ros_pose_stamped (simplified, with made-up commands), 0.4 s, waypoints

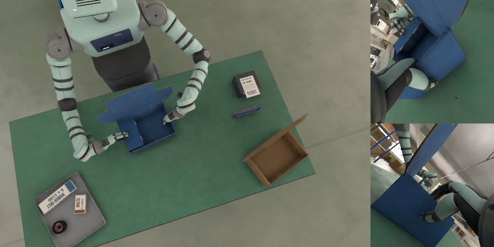R 530 -128 75, -1 72 -69, -1 69 72, 45, tips 13 11 105, 18 68 105, 4 69 105. L 520 130 21, 0 7 -100, -10 99 7, 5, tips 12 -39 103, 17 -55 104, 4 -57 104. Base. Camera 856 76 1259, -23 9 -97, 37 93 0
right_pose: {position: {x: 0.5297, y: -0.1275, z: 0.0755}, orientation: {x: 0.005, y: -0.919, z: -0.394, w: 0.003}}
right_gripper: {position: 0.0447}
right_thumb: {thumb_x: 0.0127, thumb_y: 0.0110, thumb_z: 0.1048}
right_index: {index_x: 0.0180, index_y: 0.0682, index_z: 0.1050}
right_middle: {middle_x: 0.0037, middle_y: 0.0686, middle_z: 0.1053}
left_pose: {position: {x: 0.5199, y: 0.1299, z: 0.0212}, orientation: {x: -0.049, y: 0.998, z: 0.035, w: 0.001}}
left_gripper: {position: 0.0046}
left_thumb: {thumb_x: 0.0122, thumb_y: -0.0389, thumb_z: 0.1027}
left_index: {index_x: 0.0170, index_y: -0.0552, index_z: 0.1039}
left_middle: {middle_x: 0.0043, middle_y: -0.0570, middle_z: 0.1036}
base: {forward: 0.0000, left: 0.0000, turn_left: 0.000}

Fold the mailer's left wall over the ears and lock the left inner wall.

right_pose: {position: {x: 0.5301, y: -0.1264, z: 0.0644}, orientation: {x: 0.007, y: -0.921, z: -0.390, w: 0.004}}
right_gripper: {position: 0.0436}
right_thumb: {thumb_x: 0.0133, thumb_y: 0.0114, thumb_z: 0.1047}
right_index: {index_x: 0.0174, index_y: 0.0674, index_z: 0.1050}
right_middle: {middle_x: 0.0037, middle_y: 0.0670, middle_z: 0.1057}
left_pose: {position: {x: 0.5197, y: 0.1301, z: 0.0156}, orientation: {x: -0.049, y: 0.998, z: 0.034, w: -0.001}}
left_gripper: {position: 0.0000}
left_thumb: {thumb_x: 0.0170, thumb_y: -0.0580, thumb_z: 0.0927}
left_index: {index_x: 0.0167, index_y: -0.0442, index_z: 0.1006}
left_middle: {middle_x: 0.0044, middle_y: -0.0549, middle_z: 0.1032}
base: {forward: -0.0001, left: 0.0000, turn_left: 0.000}
